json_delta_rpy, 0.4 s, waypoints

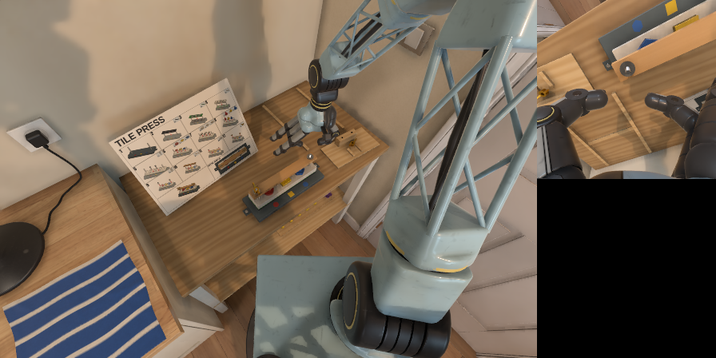R 587 75 935, -1 4 -100, -16 99 4, 49, tips 0 -37 159, 30 120 161, 0 35 161, -30 123 158. Base. Head 1 59. Camera 8 205 1646, 52 1 -85, 2 -100 0

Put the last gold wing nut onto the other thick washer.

{"arm": {"position": {"x": 80.6, "y": -150.4, "z": -23.8}, "rotation": {"roll": 1.3, "pitch": 0.0, "yaw": 25.0}, "thumb": {"thumb_x": 0.0, "thumb_y": 0.0, "thumb_z": -0.3}, "index": {"index_x": 0.0, "index_y": 3.3, "index_z": -3.2}, "middle": {"middle_x": 0.0, "middle_y": -0.1, "middle_z": -0.8}, "ring": {"ring_x": 0.0, "ring_y": 2.1, "ring_z": -1.4}}, "head": {"pan": 0.0, "tilt": 0.1}}
